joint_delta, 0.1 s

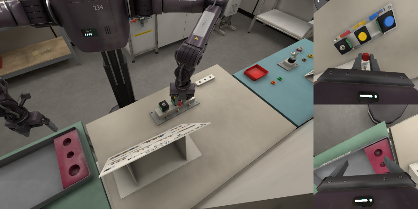R joints 113 61 -130 108 -69 5 134, 439 -322 1003, 0 0 -100, 0 100 0, 110. L joints 96 73 -110 115 -76 -5 117, 396 333 988, 1 0 -100, 24 97 1, 23. Torso joints 836. Base. Camera 834 143 1620, -58 9 -81, 18 98 -2

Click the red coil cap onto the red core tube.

R501500500500499501500500 L520456483569498502613478 T499 B500500500
